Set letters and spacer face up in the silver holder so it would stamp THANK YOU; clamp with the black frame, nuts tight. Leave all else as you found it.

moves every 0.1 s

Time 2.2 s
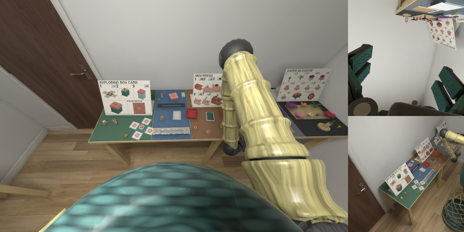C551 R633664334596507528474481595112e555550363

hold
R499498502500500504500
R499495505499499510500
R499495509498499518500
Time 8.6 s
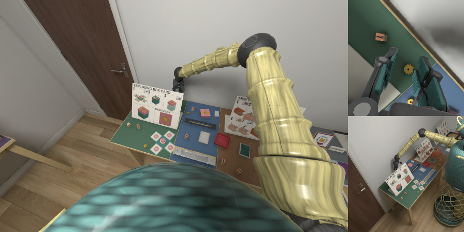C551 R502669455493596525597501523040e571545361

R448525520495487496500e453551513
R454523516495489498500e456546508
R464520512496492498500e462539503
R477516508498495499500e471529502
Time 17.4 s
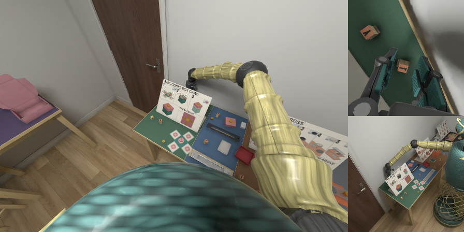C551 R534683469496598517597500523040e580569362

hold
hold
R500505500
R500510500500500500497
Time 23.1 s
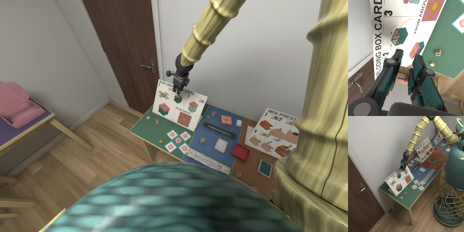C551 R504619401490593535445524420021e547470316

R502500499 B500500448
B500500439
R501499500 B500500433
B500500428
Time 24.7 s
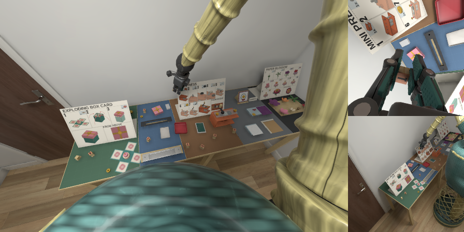C551 R504618401490593535445524420021e547470316

R497500500
hold
hold
hold
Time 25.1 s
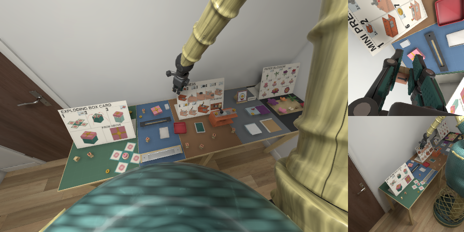C551 R504619401490593535445524420021e547470316

R499496498498505502500
R499493494497510505500e516498498
R504499482498512505500e501492490
R509509468500515504500e474488482
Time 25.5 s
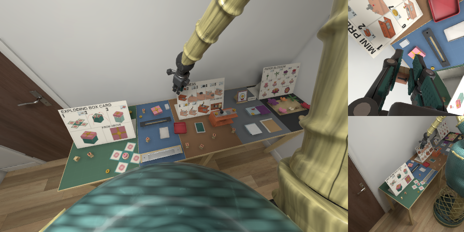C551 R504617397489594533435518427021e548469314

R507519457499523505500e455490480
R501527451495531506500e452496486
R495533452491536508500e467504499
R493536455488538510500e486510511
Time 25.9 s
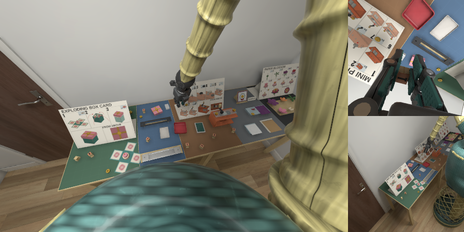C551 R505628378494595531408507461021e531467309

R492537458486539511500e500515520
R489536458485539511500e505518525
R486536459485539509500e507521528
R485537460485539507500e508525532
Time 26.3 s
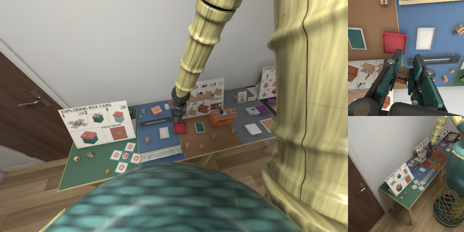C551 R500645359493599514402490519021e529474318

R485538461485539505500e507529533
R485538462484539504500e507532534
R486538463484539502500e508536535
R487538464484539500500e508539536
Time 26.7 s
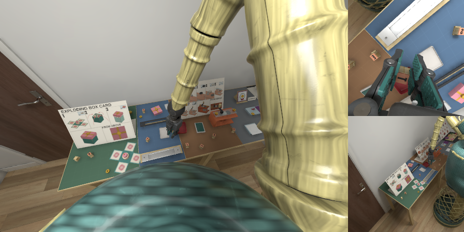C551 R493661342490599496431496572021e531488332

R488537467485536499500e507542534
R488535471486532498500e504541530
R492531480489524498500
R496527489494515498500
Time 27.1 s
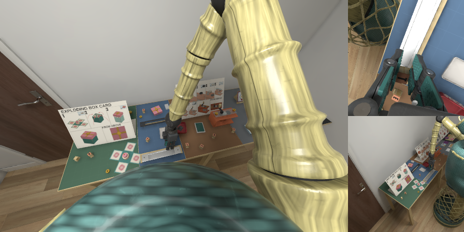C551 R489677330487597481472515595021e532505345

R498521496497507499500e497521512
R499514499e499515508
R500507500e499507504
hold
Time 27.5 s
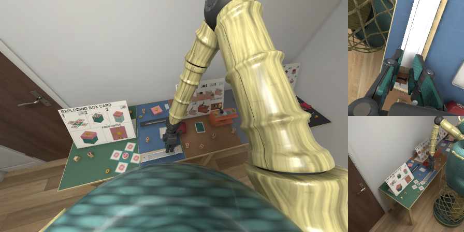C551 R488684329487597479478518596021e531513349

hold
hold
R501501500
R501503501
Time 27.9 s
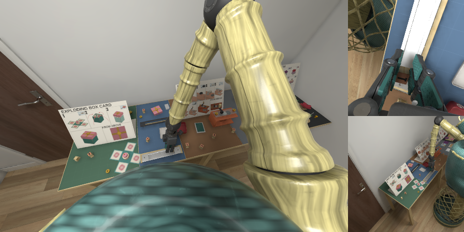C551 R488684329487597479478518596021e531513349

R501505501
R501506500501500499500
R501506500
R500505500
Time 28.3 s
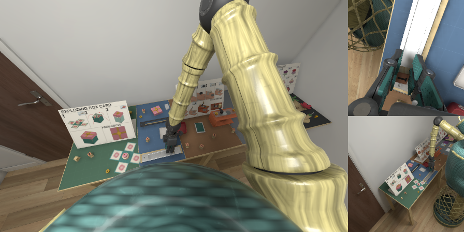C551 R489686330488597480478517596021e528514349

R500505501500499500500
R501505501
R501505500
R500505500
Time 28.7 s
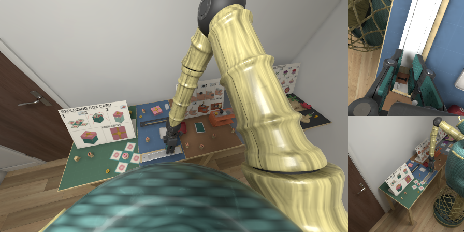C551 R489689330488597480477517596021e527516350

R499504501501500500500
R500502501502500500500
R500501500504500500500
R500500499507500502500
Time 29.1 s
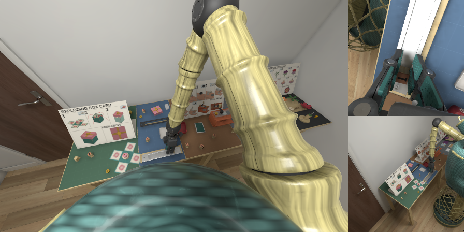C551 R489690330488598483477514596021e521516348

R500500498508500502500
R500500498505500501500
R500500499502500500500
hold
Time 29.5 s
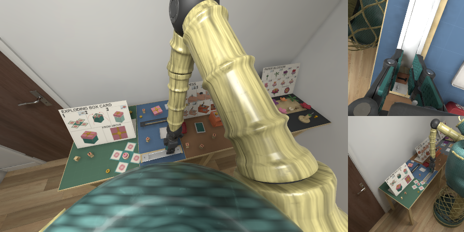C551 R489690330486599490477506597021e509513343

hold
R499500500
hold
hold
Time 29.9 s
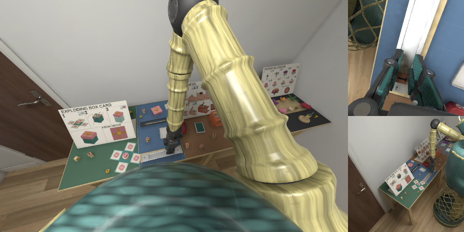C551 R489690330486599490477506597021e508514343

R500496500499500500500
R500493500498500500500
R498493499495500499500
R497495500493500498500
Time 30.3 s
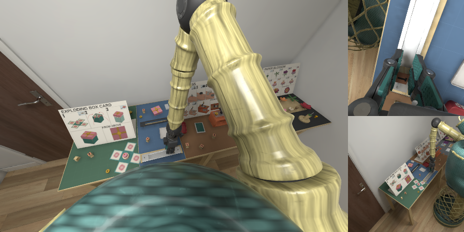C551 R489688330487598487477510597021e516513345

R498497501494500499500
R499498501495500500500
hold
hold
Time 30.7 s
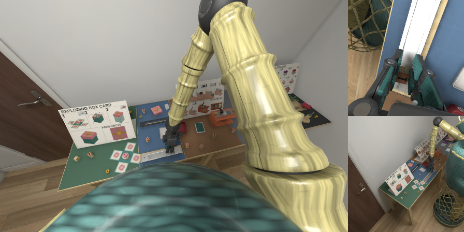C551 R488687330488597480477517596021e528515350

hold
hold
R501502500
R502503500
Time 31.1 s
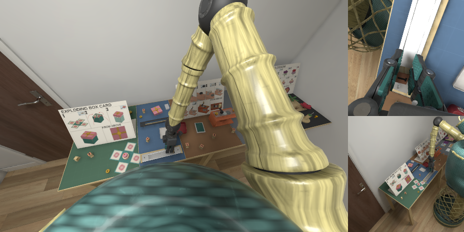C551 R488687330488597480477517596021e528515350

R502504501501500499500
R501504501
R500504500
R500504500
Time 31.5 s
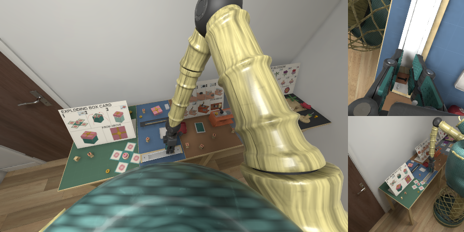C551 R489689330489597480477517596021e525516350

R500503501501499500500
R500501501502499501500
R500501499505500502500
R500501498508501502500
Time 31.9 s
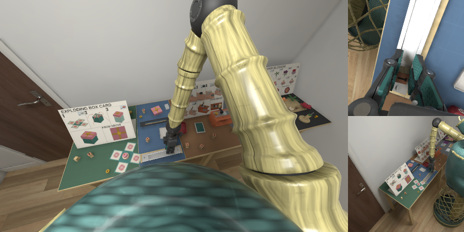C551 R489690330487598484476513596021e519516348

R500500498507500501500
hold
hold
hold
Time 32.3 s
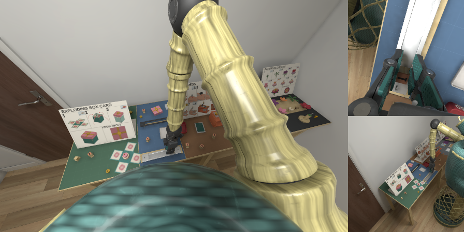C551 R489690330486599490476507597021e508514343

R500500500
hold
R497495499497500499500
R497491500494500499500
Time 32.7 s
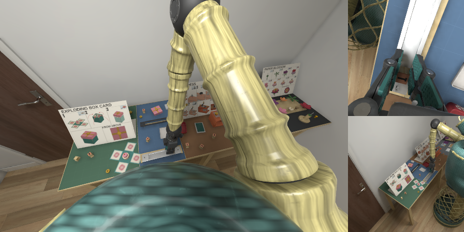C551 R489690330487598488476508597021e512513344

R498493500493500499500
R499496500494500499500
R498498500496500499500
R498499500
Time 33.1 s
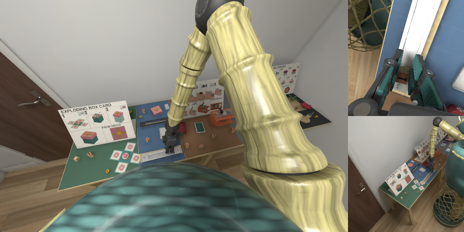C551 R488687330488597480476517596021e526515349

hold
hold
hold
R501501500
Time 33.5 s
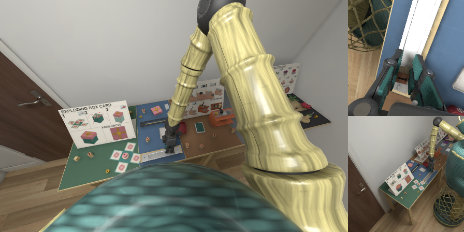C551 R488687330488597480476517596021e527515350

R503502500
R504503501
R503503501
R501504500
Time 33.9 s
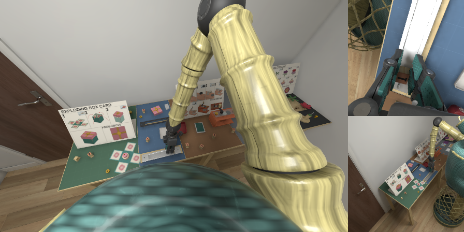C551 R489689330488597480476517596021e527516350

R500504500
R499503501501500500500
R500501501502500501500
R500501499506500502500
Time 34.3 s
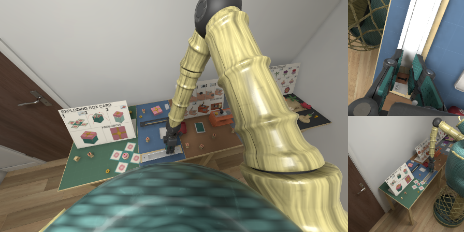C551 R489690330488597481476516596021e525517350

R500501498508500502500
R500500498507500501500
hold
hold
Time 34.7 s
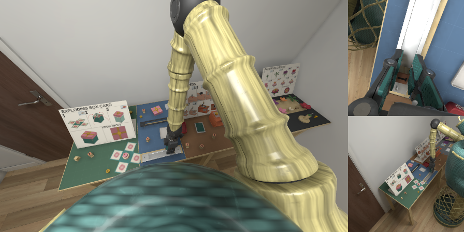C551 R490690330486598490476506597021e510514344

hold
R500500500
R498499499
R498496499499500500500
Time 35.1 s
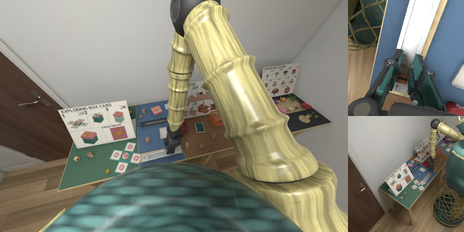C551 R489690330486598490476507597021e509514343

R499493500498500499500
R499494500495500499500
R497495499493500499500
R497497500494500499500
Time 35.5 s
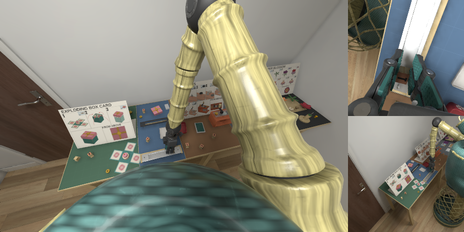C551 R488688329487598483476513596021e521514347

R497498501496499499500
R498499500
hold
hold
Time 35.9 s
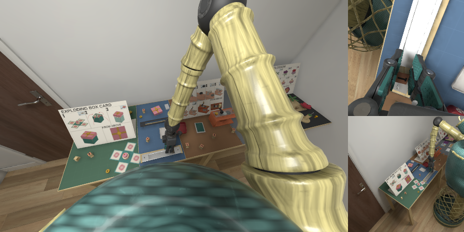C551 R488687330488597480476517596021e527515350

R501501500
R502502500
R503503500
R503503501499501500500
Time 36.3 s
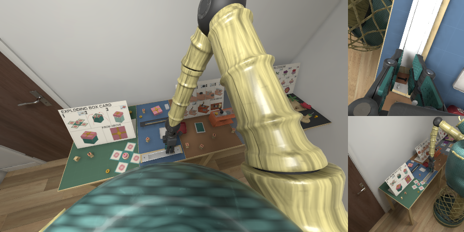C551 R488688330488597480476517596021e527516350

R502504501
R501504500500500500500
R500504500
R499502501502500500500
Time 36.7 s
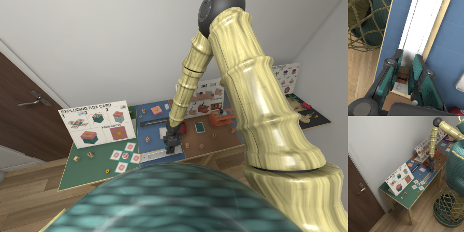C551 R489690330488597479476518596021e528518351

R499501500504500500500
R500501498507500501500
R501501498508500502500
R500500498506500501500
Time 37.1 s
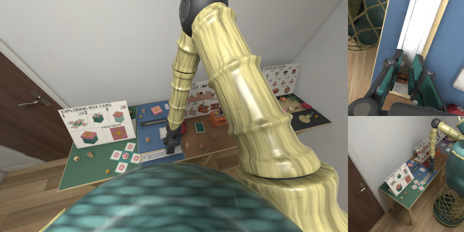C551 R489690330486598488476509597021e513514345

hold
hold
hold
hold
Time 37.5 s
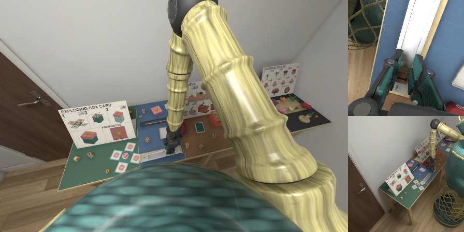C551 R489690329486599490476507597021e508514343

hold
R499496500499500500500
R499493500498499500500
R499493499495499499500
